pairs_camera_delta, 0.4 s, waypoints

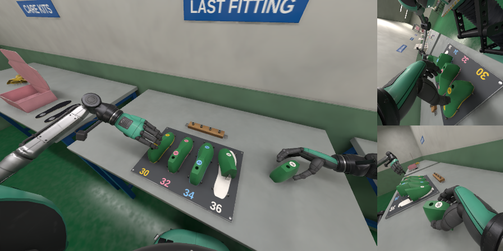R 377 159 478, -79 58 20, -39 -73 57, 58, tips 14 8 125, 22 81 126, 4 82 126, -11 82 122, -27 83 109. L -155 65 494, 40 50 76, -79 -23 57, 70, tips 15 -4 125, 21 -89 126, 4 -89 125, -12 -90 122, -27 -91 108. Base. Camera 1357, -1 -72 -69

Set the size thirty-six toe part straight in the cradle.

R: position x=-35 y=-41 z=-35 rotation rx=+5.9 ry=+0.0 rz=-11.9 grip=+30 thumb thumb_x=+1 thumb_y=-14 thumb_z=+0 index index_x=-1 index_y=+17 index_z=+0 middle middle_x=+0 middle_y=+17 middle_z=+0 ring ring_x=-1 ring_y=+17 ring_z=-1 little little_x=-1 little_y=+15 little_z=-4 | L: position x=+0 y=+0 z=+0 grip=+1 thumb thumb_x=+0 thumb_y=+0 thumb_z=+0 index index_x=+0 index_y=+0 index_z=+0 middle middle_x=+0 middle_y=+0 middle_z=+0 ring ring_x=+0 ring_y=+0 ring_z=+0 little little_x=+0 little_y=+0 little_z=+0 | base forward=+0 left=+0 turn_left=+0.0
